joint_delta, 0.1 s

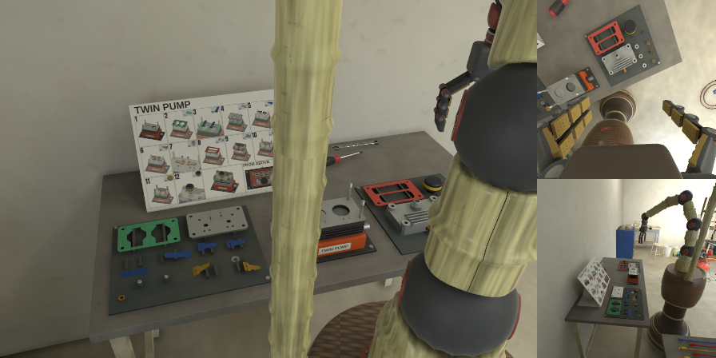R joints 17 2 19 99 0 60 -17, 519 -147 1148, 0 0 -100, 0 -100 0, 132. Torso joints 248. Base. Camera -314 176 1582, 80 11 -59, 14 -99 0

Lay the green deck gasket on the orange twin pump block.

R499501500499500500501500 B501498503
